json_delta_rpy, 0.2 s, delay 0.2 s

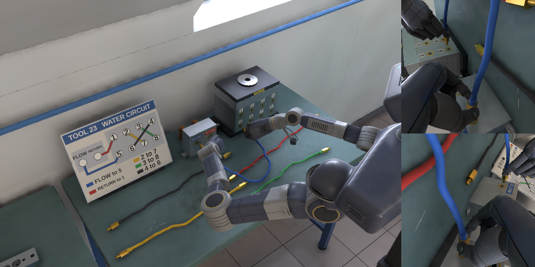R 687 -79 58, 80 -8 -60, 0 99 -12, 4, tips 15 33 124, 16 60 125, 7 45 63, -10 44 55, -22 42 50. L 689 156 82, 80 7 -60, 0 99 12, 3, tips 16 -35 124, 17 -61 126, 7 -45 63, -10 -44 55, -22 -42 50. Base. Camera -260 851 1220, 61 -43 -67, -58 -82 0

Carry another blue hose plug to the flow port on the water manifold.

{"right": {"position": {"x": 1.3, "y": 1.5, "z": 0.6}, "grip": 0.00}, "left": {"position": {"x": 1.8, "y": -0.1, "z": -0.2}, "grip": 0.00}}
